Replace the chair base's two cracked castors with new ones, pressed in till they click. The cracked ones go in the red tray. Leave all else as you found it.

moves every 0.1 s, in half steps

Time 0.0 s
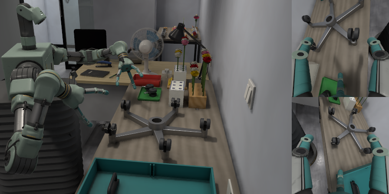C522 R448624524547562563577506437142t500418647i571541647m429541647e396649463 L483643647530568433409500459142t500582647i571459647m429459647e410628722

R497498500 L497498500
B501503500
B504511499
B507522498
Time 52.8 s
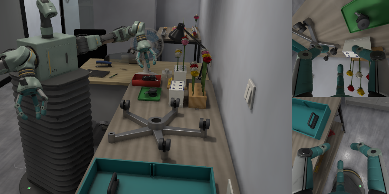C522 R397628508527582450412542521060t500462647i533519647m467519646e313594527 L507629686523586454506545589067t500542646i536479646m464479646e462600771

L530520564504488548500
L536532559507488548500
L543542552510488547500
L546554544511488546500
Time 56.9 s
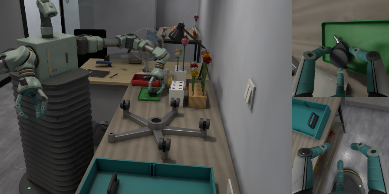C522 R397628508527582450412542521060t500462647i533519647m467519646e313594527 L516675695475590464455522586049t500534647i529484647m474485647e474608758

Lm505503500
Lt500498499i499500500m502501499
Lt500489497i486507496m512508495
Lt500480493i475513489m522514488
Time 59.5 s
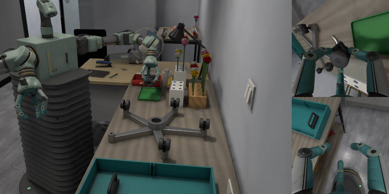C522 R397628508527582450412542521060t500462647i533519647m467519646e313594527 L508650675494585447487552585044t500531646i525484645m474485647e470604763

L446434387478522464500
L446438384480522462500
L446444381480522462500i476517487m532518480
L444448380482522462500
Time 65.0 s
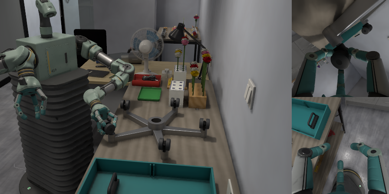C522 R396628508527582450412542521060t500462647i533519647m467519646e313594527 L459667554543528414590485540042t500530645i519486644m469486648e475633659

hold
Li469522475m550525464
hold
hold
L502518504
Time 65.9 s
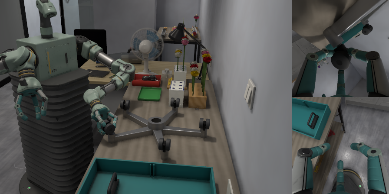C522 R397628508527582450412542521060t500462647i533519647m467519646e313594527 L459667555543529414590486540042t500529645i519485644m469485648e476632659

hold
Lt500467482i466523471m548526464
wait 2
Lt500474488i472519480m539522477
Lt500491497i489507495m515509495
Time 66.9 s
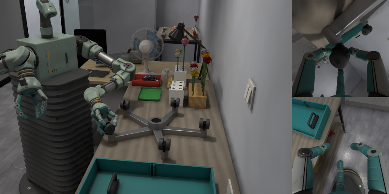C522 R396628508527582450412542521060t500462647i533519647m467519646e313594527 L460665555543531415590486540050t500531646i525482646m468483648e476631659

Lt500507500i507498499m496497499
Lt500505501i509498500m498498499
L497500503t500504501i509498500m500499499
Li504500501
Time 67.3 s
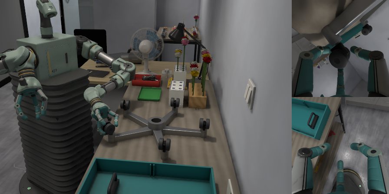C522 R397628508527582450412542521060t500462647i533519647m467519646e313594527 L460665555543531415590486540062t500538646i533480646m465481647e476631659

L495498506t500504500i503499500m499498499
L490490521i502499501m498498500
L483480536t500504500i503498500m497498500
L476468553502500501500t500511500i510494500m490494500
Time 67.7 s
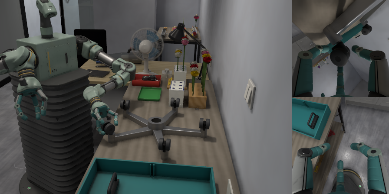C522 R397628508527582450412542521060t500462647i533519647m467519646e313594527 L458665557543531415590486540068t500542646i536479647m464479647e477631660

L471454559503500503500t500516500i514492500m486492500
L471432562510500506500e520462514
L474412556519500508500e522432502
L478400544528500513500e519402490
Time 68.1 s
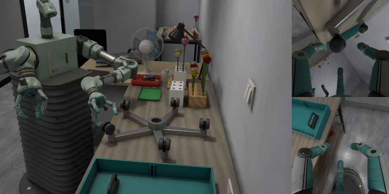C522 R397628508527582450412542521060t500462647i533519647m467519646e313594527 L454655566541537417591487540098t500557646i549472647m451472647e480627664

L484402531534500515500e513382482
L489410522537500518500e508376484
Re503498500 L492418516536500517500e502380486
L493430515530500514500e496402489
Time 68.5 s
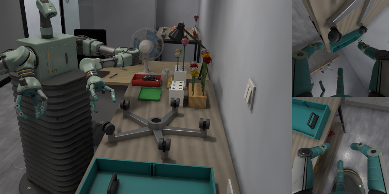C522 R396628508527582450412542521060t500462647i533519647m467519646e313594527 L452641571537556426592488537099t500558646i550471647m450471647e482607661

Re501502498 L493444512522500511500
L495462509
L496482507507500504500
hold
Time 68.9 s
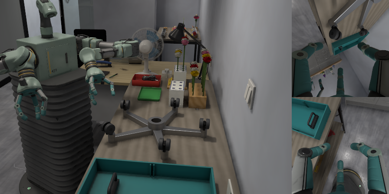C522 R396628508527582450412542521060t500462647i533519647m467519646e313594527 L451634572534565432593489536099t500558646i550471647m450471647e481597661

hold
hold
hold
hold
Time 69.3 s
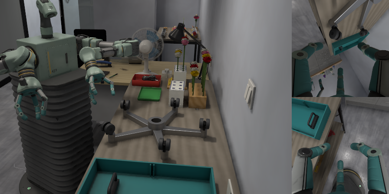C522 R397628508527582450412542521060t500462647i533519647m467519646e313594527 L451634572534565432593489536099t500558646i550471647m450471647e481596661

hold
hold
hold
hold
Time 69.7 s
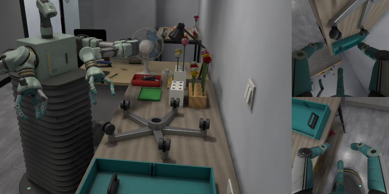C522 R397628508527582450412542521060t500462647i533519647m467519646e313594527 L451634572534565432593489536099t500558646i550471647m450471647e481597661

done
